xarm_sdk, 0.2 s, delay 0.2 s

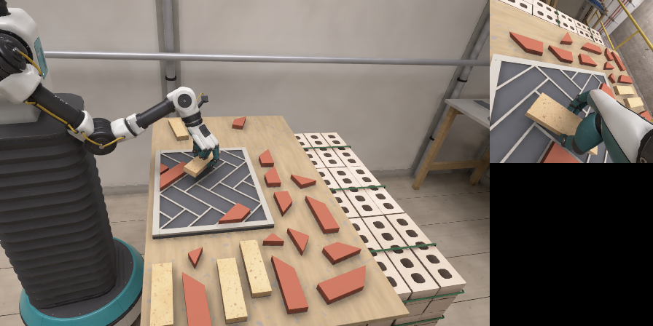R 532 -214 977, -14 13 -98, 69 -69 -19, 43, tips 15 16 124, 23 75 126, 6 75 125, -10 43 56, -22 41 51. Base. Camera 319 -1133 1616, 31 76 -57, 94 -32 8
arm.set_servo_cartesian([532.4, -213.6, 977.5, -168.8, 0.2, 44.9])
arm.set_gripper_position(384)
arm.move_thumb(14.9, 16.4, 124.3)
arm.move_index(23.3, 74.7, 125.7)
arm.move_middle(5.6, 74.8, 125.4)
arm.move_ring(-10.0, 43.2, 55.9)
arm.move_little(-21.7, 41.3, 51.1)
base.move(0.0, 0.0, 0.0)

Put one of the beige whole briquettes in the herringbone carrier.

arm.set_servo_cartesian([533.5, -212.5, 978.1, -168.8, 0.3, 44.9])
arm.set_gripper_position(253)
arm.move_thumb(16.0, 51.4, 114.3)
arm.move_index(22.3, 56.7, 120.7)
arm.move_middle(5.6, 57.8, 120.4)
arm.move_ring(-10.2, 43.5, 55.6)
arm.move_little(-21.3, 41.3, 51.2)
base.move(-2.5, 46.6, -7.1)
